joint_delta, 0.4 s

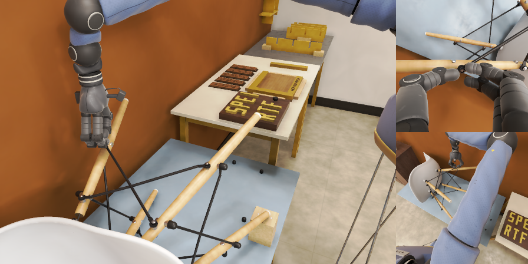R joints 105 30 -117 77 -73 19 54, 917 -250 400, -2 4 -100, 12 99 4, 9, tips 0 -16 158, 15 15 160, -15 15 160. Torso joints 757. Base. Camera 686 528 889, -5 -86 -51, -100 6 0

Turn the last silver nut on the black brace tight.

R531471428489530563057499t500500500i500500500m500500500 T499 B500500500
